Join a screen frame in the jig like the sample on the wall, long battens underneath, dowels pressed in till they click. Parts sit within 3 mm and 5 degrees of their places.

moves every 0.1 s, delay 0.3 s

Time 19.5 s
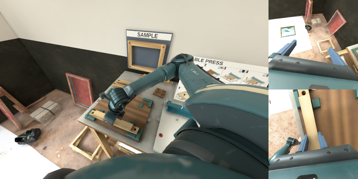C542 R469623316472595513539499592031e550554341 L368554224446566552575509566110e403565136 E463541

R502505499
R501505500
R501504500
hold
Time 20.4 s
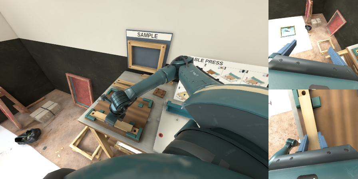C542 R469626316470594514539499592031e550556341 L368554224446566552575509566110e403565136 E463541

hold
hold
R500487500
R500473500
R504459504501500499503
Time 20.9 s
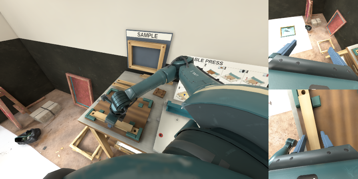C542 R469626316470594514539499592050e551556341 L368554224446566552574509566110e403565136 E463541

R509454510
R520462521502501498500e528478496
R530476532502501498500e540482489
R536489539502500497500e547493486
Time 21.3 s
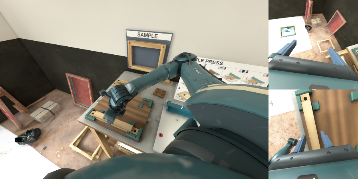C542 R469616316471595514539498592053e552552341 L368554224446566552574509566110e403565136 E463541

R539496543503500497500e546499481
R540499543503501497500e543500480
R539498542503501497500e537500480
R539498542504501496500e532500481
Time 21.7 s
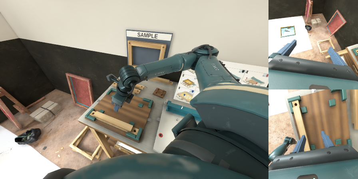C542 R481605328473595517539495592053e568545337 L368554224446566552575509566110e403565136 E463541

R540499543504501496500
R540499543503500497500
R539498543503500497500
R539498543504501496500
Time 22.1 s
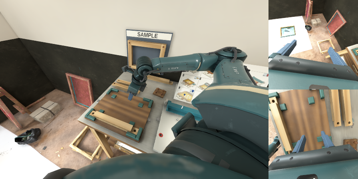C542 R495603344477595521540490591053e584545329 L368553224446566552575509566110e402565137 E463541

R540498543504501496500
R540498543503501497500
R540498543503500497500
R539499543504500497500
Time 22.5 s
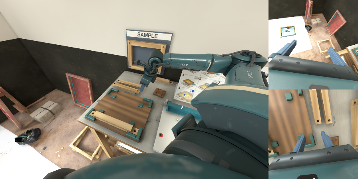C542 R514603365482595526539483590053e593546322 L368553224446566552575509566110e403565136 E463541

R539498542504501496500
R539498542503501496500
R539498542503500497500
R536498539504500497500
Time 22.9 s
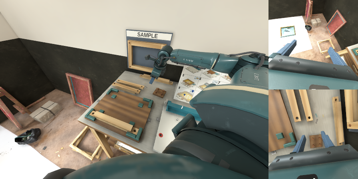C542 R531602383486594530539477589053e596546319 L368553224446566552575509566110e403565136 E463541

R531498533503501497500
R521499523502501498500
R513499515502500499500
R506499507
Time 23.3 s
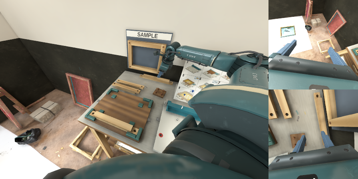C542 R547601400491594534538472588053e595546320 L368553224446566552575509566110e403565136 E463541

hold
R500500500
hold
hold
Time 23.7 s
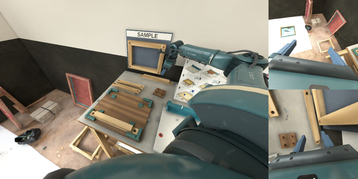C542 R554601408493593536538469587053e593546322 L368553224446566552574509566110e403565136 E463541

R502512505
R504525510
R506538515499501499500
R507545518
R507544516
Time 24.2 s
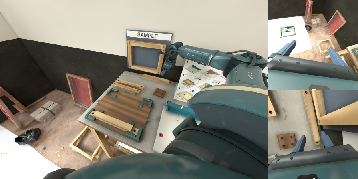C542 R554604409493593537538469587053e593547322 L368553224446566552575509566110e403565137 E463541

R505537512
R503526508
R502517506
R502508503
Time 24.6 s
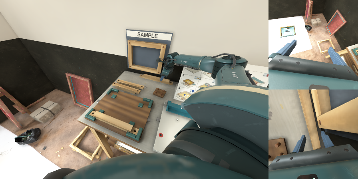C542 R557622415494593535539469587053e586550327 L368553224446566552575509566110e403565136 E463541

hold
hold
hold
hold
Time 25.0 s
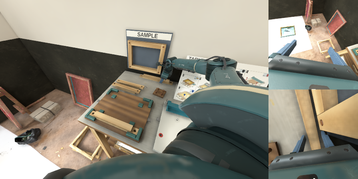C542 R558629417494593536539469587053e582553330 L368553224446566552575509566110e403565136 E463541

R500500500500500500460
R500500500500500500460
R500500500500500500460
R500500500500500500461
hold
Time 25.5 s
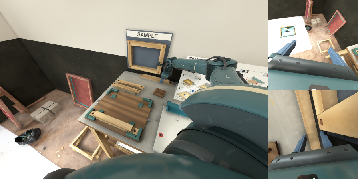C542 R558628417494593536539469587043e582553330 L368553224446566552574509566110e403565136 E463541

hold
hold
hold
R498494495
R495481489
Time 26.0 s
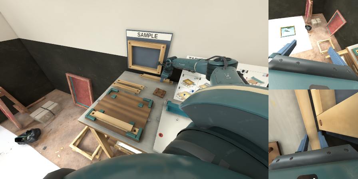C542 R558627418493593536539469587033e583553330 L368553224446566552575509566110e403565137 E463541

R492465484
R489456477500500501500
R482459470498500502500
R475468464495500503500
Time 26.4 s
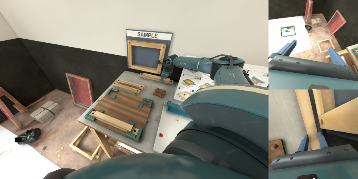C542 R556622414494593536539469587032e585551328 L368553224446566552574509566110e402565136 E463541

R469482459493499503500
R466493455492499504500
R464499454491499504500
R463500454491499504500
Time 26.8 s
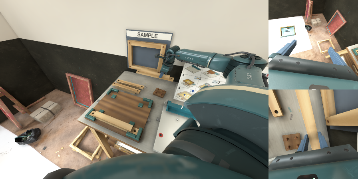C542 R548607401492594532539473588032e593547322 L368553224446566552574509566110e402565136 E463541

R462499455491499504500
R463498455491499504500
R467498459491499504500
R473498465493500503500
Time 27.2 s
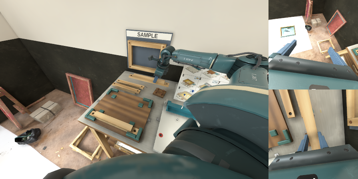C542 R533606382487597521539486591032e595547320 L368553224446566552574509566110e402565136 E463541

R480498476495500502500
R487499484497499502500
R494499492498499501500
hold
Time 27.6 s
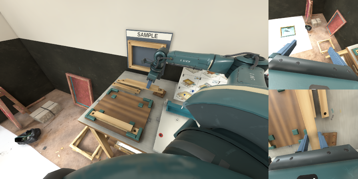C542 R521605366483598510539497592032e594547321 L368553224446566552574509566110e402565136 E463541

hold
R500500501
hold
hold
hold
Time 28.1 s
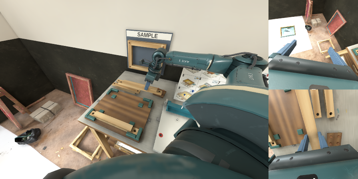C542 R518605363482598508538500592032e594547322 L368553224446566552574509566110e403565136 E463541

R490506497502501499500
R479513494504501498500
R467519491506500496500
R463522490508500496500
R468523491507500497500
R478522494504500498500
